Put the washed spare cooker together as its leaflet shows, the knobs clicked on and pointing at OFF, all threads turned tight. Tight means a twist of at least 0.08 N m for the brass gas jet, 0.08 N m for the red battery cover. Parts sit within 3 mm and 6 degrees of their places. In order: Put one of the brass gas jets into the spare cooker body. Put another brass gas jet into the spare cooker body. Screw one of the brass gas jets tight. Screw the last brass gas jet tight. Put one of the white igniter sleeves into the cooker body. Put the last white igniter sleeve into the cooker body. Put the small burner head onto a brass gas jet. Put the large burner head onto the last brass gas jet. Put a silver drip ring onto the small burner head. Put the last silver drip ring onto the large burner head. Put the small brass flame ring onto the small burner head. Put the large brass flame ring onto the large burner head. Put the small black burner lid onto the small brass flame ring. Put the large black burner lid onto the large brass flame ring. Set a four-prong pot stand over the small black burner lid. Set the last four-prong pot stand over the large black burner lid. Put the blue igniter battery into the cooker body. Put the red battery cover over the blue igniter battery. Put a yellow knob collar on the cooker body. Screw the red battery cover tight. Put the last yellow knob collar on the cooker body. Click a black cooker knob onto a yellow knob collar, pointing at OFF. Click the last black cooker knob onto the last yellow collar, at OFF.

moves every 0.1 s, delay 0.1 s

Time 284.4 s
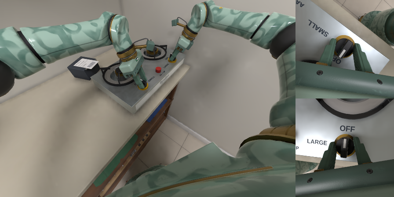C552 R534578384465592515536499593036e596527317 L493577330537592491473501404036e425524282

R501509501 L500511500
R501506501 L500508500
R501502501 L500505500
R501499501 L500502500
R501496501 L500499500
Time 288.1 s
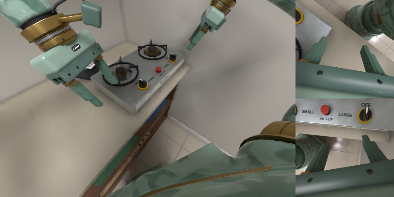C553 R544549360465593514536500593070e611520303 L470549293536593491473501404070e391507258

hold
hold
hold
R499500499
hold
hold
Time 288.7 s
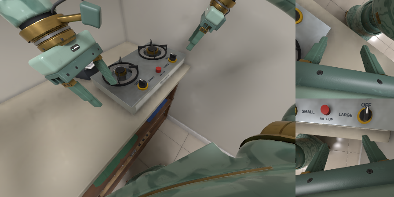C553 R543549360465593513536500593070e611520303 L470549293536593490473500404070e391507258

hold
hold
hold
hold
hold
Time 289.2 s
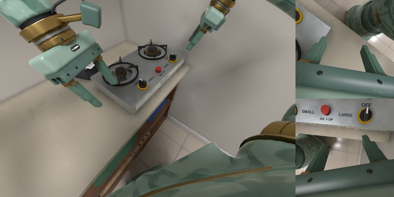C553 R543549360465593513536500593070e611520303 L470549293536593490473500404070e392507258

hold
hold
hold
hold
hold
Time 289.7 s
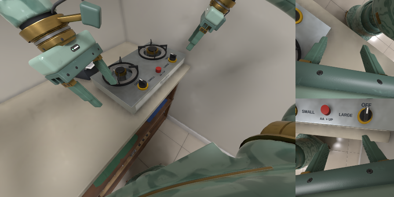C553 R543549360465593513536500593070e611520303 L470549293536593490473500404070e392507258

done
